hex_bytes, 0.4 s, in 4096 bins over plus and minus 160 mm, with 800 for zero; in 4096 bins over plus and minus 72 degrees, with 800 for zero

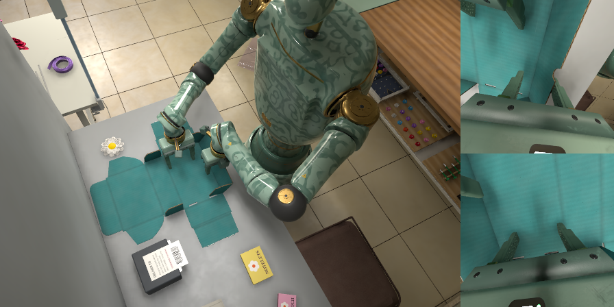R -94 1100 538, 11 97 -22, -90 0 -44, 78. L 31 1070 502, -8 100 -5, 89 9 44, 54. Base. Camera 1117, 7 88 46, 100 -8 0

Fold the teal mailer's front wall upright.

8008008008008008004908047F18177DE7F7805992800800800
